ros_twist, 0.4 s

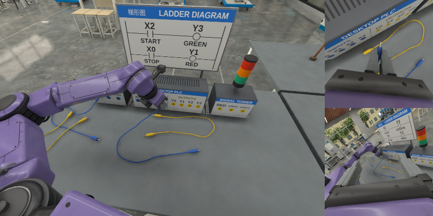R 341 -272 1169, 42 91 -7, 84 -42 -34, 94. L 504 162 918, 42 -23 -88, -47 -89 1, 11. Base. Head 20 48. Camera 124 26 1351, 63 22 -75, 33 -94 0

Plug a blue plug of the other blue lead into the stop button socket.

right_twist: {linear: {x: 0.000, y: 0.000, z: 0.000}, angular: {x: 0.00, y: 0.00, z: 0.00}}
right_gripper: {position: 0.094}
left_twist: {linear: {x: -0.049, y: 0.223, z: -0.011}, angular: {x: 0.01, y: 0.00, z: 0.42}}
left_gripper: {position: 0.000}
cmd_vel: {linear: {x: 0.000, y: 0.000}, angular: {z: 0.000}}
head: {pan: 0.00, tilt: 0.00}
